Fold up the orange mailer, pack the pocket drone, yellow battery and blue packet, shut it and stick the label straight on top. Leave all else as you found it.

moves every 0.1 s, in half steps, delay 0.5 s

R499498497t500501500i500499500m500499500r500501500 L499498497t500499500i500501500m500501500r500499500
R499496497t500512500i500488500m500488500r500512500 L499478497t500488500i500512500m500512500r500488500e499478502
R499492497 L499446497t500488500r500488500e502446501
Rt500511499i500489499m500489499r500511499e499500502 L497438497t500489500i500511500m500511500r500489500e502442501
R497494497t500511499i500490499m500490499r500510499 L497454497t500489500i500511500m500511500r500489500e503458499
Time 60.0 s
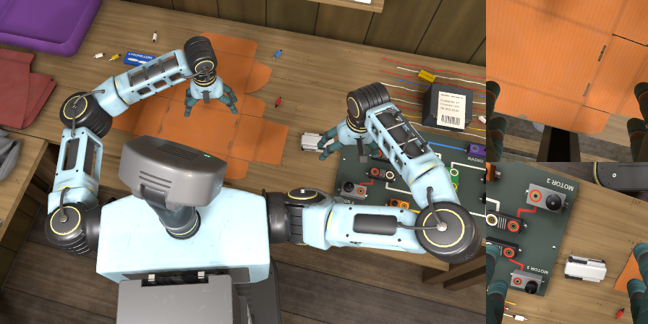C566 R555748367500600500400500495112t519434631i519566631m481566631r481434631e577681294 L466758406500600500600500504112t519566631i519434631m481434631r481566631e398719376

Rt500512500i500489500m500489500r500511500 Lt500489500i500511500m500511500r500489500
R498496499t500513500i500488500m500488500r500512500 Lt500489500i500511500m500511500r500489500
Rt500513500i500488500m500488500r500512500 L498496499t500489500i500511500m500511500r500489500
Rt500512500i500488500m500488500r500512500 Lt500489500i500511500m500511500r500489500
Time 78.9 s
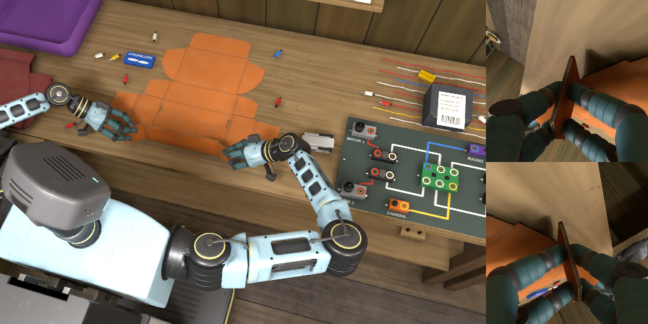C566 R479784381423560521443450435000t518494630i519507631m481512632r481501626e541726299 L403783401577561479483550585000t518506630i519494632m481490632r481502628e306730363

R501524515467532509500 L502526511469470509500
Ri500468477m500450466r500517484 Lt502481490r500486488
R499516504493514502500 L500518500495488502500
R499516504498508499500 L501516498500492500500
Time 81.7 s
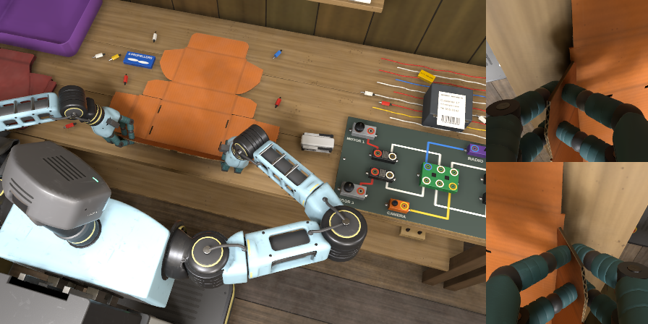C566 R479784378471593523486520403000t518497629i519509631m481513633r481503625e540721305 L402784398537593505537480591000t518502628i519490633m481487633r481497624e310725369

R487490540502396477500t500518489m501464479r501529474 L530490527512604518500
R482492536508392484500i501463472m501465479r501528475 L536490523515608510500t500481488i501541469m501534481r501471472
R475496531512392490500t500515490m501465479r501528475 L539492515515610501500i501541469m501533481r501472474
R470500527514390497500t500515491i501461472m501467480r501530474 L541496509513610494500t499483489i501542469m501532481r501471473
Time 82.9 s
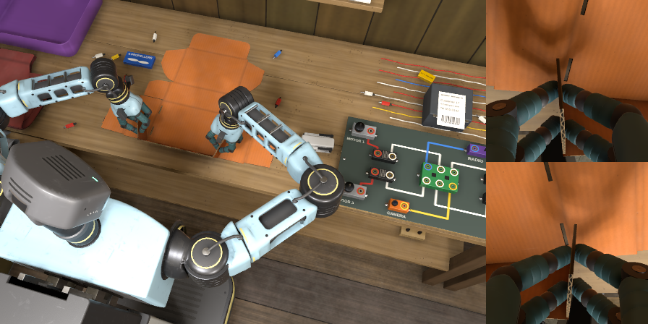C566 R471780389475597497591522466000t518498628i519511630m481509633r481496628e529720331 L414781404519597484596478480000t518501628i519488633m481489633r481503627e334725386

R505510493501500503500t499518489i501463473m501474485r501538466 L516508474493566506500i501541471m501527486r501463466
R513508494504522501500i501463473m501473485r501538466 L509506482497542503500t500478485i502541471m501527486r501462466
R523506492505546498500i501463474m501473486r501538466 L500504494499506497500i502541471m501527486r501462466
R528506489506568496500i501463474m501474486r501538466 L488500510502460488500t499478485i502541471m501526486r501462466
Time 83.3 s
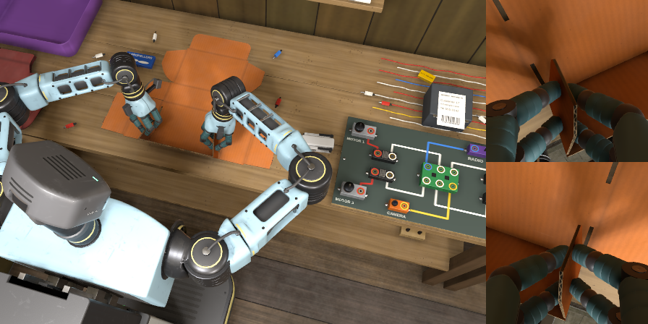C566 R467781390475596486597525503000t518497629i519510630m481508632r481494629e525720337 L420781401507595470569473433000t518504630i519489633m481490632r481506629e347725390

R534506485504584495500i501463473m501474486r501538466 L477498521506422483500i502541471m501527486r501462466
R535508481501594498500i501463472m501473485r501537466 L466496528512396485500i502541472m501527486r501462466
R534510479498592499500i501463472m501473485r501537466e533496448 L458498525512386492500i502540472m501527486r501462466
R528510478496584500500i501463472m501473485r501536467e529492453 L455500521510382497500i502540472m501527486r501463466
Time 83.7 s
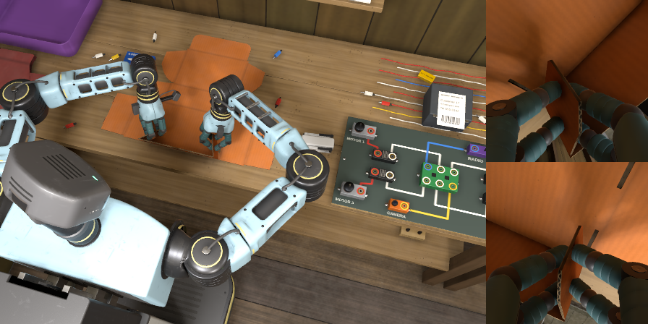C566 R467781390475596486597525501000t518497629i519510630m481508632r481494629e526720335 L422782398491594467545474414000t518504630i519488633m481491632r481507629e355725391

R521510480493568502500i501463472m501473485r501536467 L456502515506392500500i502540472m501527485r501463466
R515508484495550502500i501463473m501472485r501536468 L460504508502406501500i502540472m501527485r501464467
R508508490497532501500i501463472m501472484r501535468 L469506503500432500500i502540472m501527485r501464467
Ri501463472m501471484r501534468 L480506501498460499500i502540473m501528485r501465468
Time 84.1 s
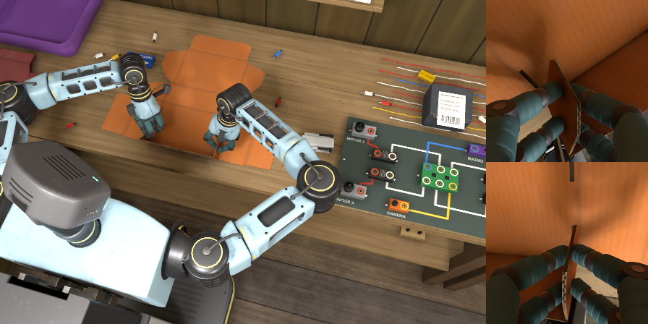C566 R472781388475597500587522457000t518497629i519510630m481509632r481496627e532719326 L419781401510596473575475439000t518504630i519489632m481491632r481506628e341725388

Ri502463472m501471484r501534468 Li502540473m501528485r501465468
Ri502463472m501470484r501534468 L495504502i502540473m501528485r501466468
Ri502463472m501470484r501534468 Li502540473m501528485r501466468
Ri502463472m501470484r501534468 Li502540473m501528485r501466468
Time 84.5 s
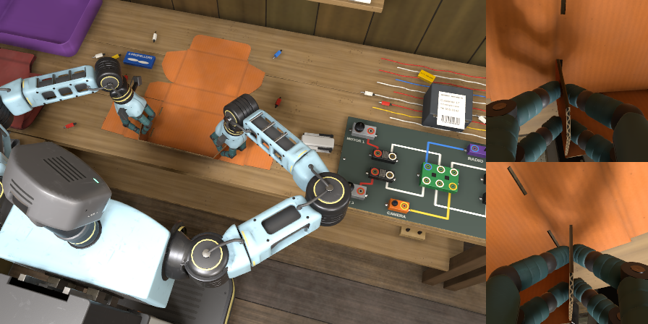C566 R475781386475597505567521429000t518497628i519510630m481510633r481497626e534718322 L414781404520597485596478485000t517502629i519489632m481490632r481504627e331725385

Rt500513493i501470481m501477489r501528478 Lt500485491i502532482m501522490r501472478
Rt500505498i501489495m500492497r500510494 Lt500495497i501512495m500508497r500489494
Rt500499500i500501500m500501500r500499500 Lt500501500i500499500m500499500r500501500
R501506498t500497500i500503500m500503500r500497500 Lt500503500i500497500m500497500r500503500
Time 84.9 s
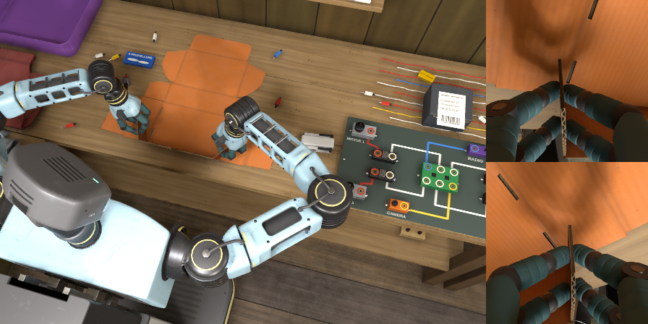C566 R476781385475597506562520424000t518497628i519510630m481510633r481498626e535718321 L412781404522597488598478502000t517502628i519489633m481490633r481503627e328725383

Rt500495500i500504499m500505499r500495500 Lt500505500i500496499m500495499r500504500
Rt500485502i500510500m500512498r500485503 Lt500515501i500491498m500488498r500515502
Ri500510500m500509498r500483503 Lt501514502m500492499r500519503
Rt501490502i500504501m500504499r500490504 Lt501510502i500496499r500511503
Rr500496502 Lm500499500r500503502
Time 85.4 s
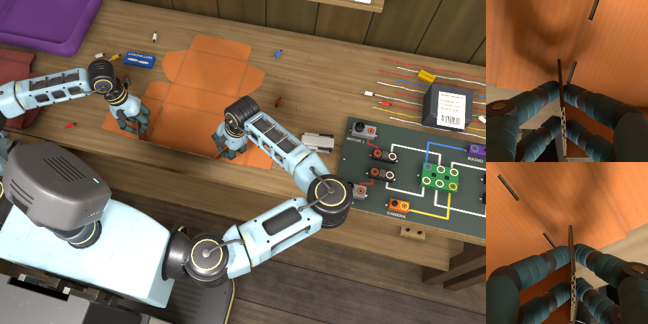C566 R476782386476597506562520424000t518496628i519512631m481512633r481496627e535718321 L412781404522597488598478502000t518503628i519486633m481488633r481505627e328725383

Rr500499501 Lt500502501i500501500m500501500
hold
Li500501500
hold
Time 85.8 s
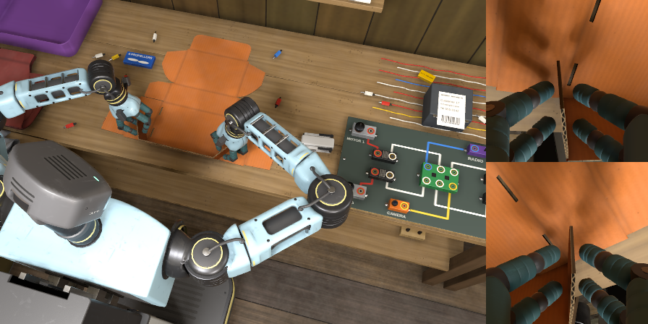C566 R476782385476597507562521424020t518484630i519520631m481520632r481485629e535719321 L412781405523597488597477502019t518515629i519480632m481480632r481517629e328725383

hold
R508468497500502500500 L490468503500498500500
R518440498497506501500 L484440509497492501500
R526430510490528503500 L481430523492470503500
R530442522483552504500 L481444533483446506500
R532466534478570507500 L483466543478426507500
R531484542476578508500 L486484546476418508500
